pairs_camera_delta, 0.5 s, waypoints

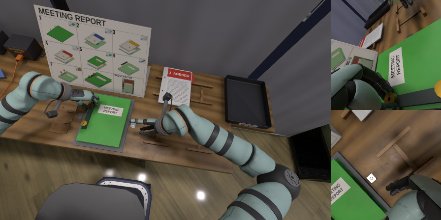R -101 58 582, -97 -1 26, 22 44 87, 81, tips 13 -10 103, 18 89 104, 3 90 105. L -310 -19 670, -11 41 90, -91 32 -26, 15, tips 12 -26 105, 19 -53 105, 3 -53 105. Base. Camera 679, 12 -41 -90

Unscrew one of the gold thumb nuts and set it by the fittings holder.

R: position x=+0 y=+0 z=+0 thumb thumb_x=+0 thumb_y=+0 thumb_z=+0 index index_x=+0 index_y=+0 index_z=+0 middle middle_x=+0 middle_y=+0 middle_z=+0 | L: position x=+0 y=+0 z=+1 rotation rx=-4.8 ry=+16.4 rz=+37.2 grip=+10 thumb thumb_x=+0 thumb_y=+5 thumb_z=+0 index index_x=+0 index_y=-4 index_z=+0 middle middle_x=+0 middle_y=-4 middle_z=+0
